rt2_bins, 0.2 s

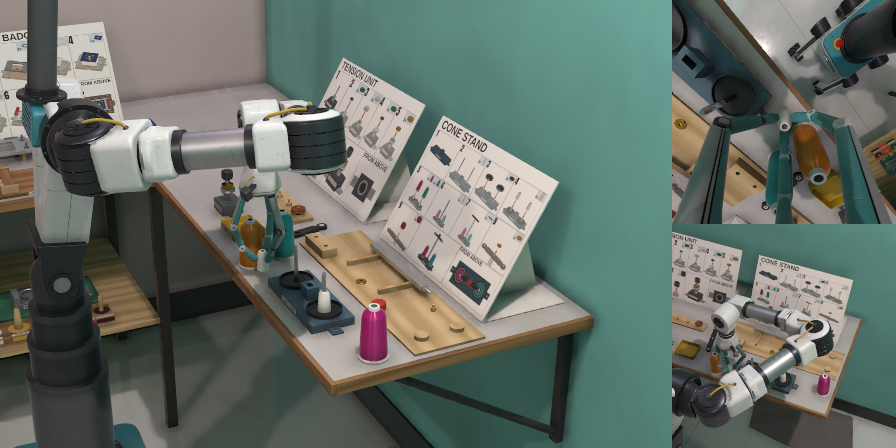R 410 -46 50, 0 0 -100, -38 93 0, 18, tips 0 -15 199, 14 8 199, -13 8 199. Base. Camera -213 -1968 1037, 34 84 -41, 93 -38 0

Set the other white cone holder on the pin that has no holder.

0 132 120 160 127 129 157 251 128 128 128 128 128 128 128 128 128 128 128 128
